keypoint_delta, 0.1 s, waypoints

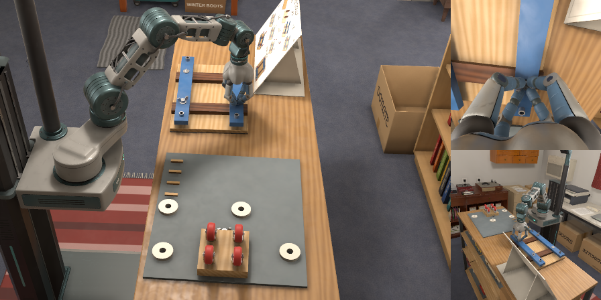R 70 1236 1653, 0 100 0, 78 1 -63, 10, tips 0 -14 156, 16 0 158, 0 14 156, -17 0 157. Base. Camera 1308, 2 67 75, 100 -2 0

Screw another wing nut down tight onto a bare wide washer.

R500500499508501495491500505t500502499i491500495m500495498r508500496 B500500500
